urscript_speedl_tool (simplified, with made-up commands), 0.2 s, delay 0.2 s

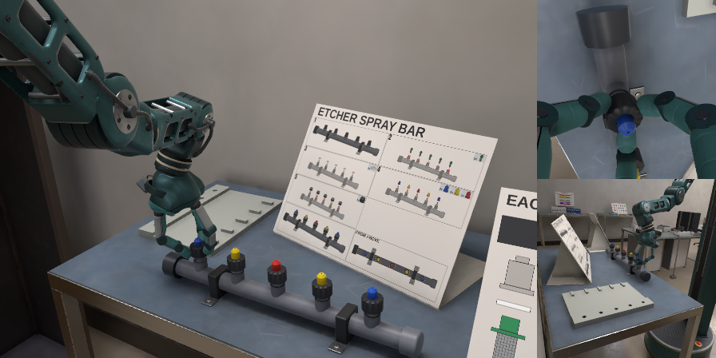R -156 466 872, 24 97 7, 91 -25 33, 26, tips 0 -24 152, 17 10 152, -18 10 153. Base. Camera 556, -2 37 93, 100 6 0

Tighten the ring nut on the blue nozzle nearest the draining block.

speedl(in_tool([-0.001, 0.005, 0.002, -0.02, -0.52, 2.15]), a=5)
rq_move(236)
set_thumb([0.000, 0.000, 0.000])
set_index([0.000, 0.000, 0.000])
set_middle([-0.005, 0.000, 0.000])
set_base([0.000, 0.000, 0.00])
